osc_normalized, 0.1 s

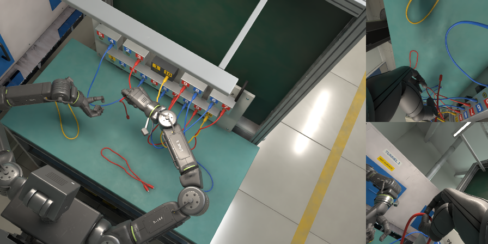R 531 37 394, 11 73 -68, 15 66 73, 0, tips 16 30 90, 16 44 93, 6 38 53, -9 36 47, -18 35 43. L 515 122 237, 69 -69 -22, 46 18 87, 14, tips 14 -21 91, 15 -58 91, 6 -36 62, -8 -34 55, -18 -33 50. Base. Camera 16 -312 1710, 38 8 -92, 49 -86 13

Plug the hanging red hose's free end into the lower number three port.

[-0.014, 0.001, 0.001, 0.000, 0.000, 0.000, 1.00, 0.000, 0.000, 0.000, 0.000, 0.000, 0.000, 0.000, 0.000, 0.000, 0.000, 0.000, 0.000, 0.000, 0.000, 0.000, -0.036, -0.050, -0.074, -0.128, 0.146, 0.084, 0.65, 0.000, 0.000, 0.000, 0.000, 0.000, 0.000, 0.000, 0.000, 0.000, 0.000, 0.000, 0.000, 0.000, 0.000, 0.000, 0.000, 0.000, 0.000]
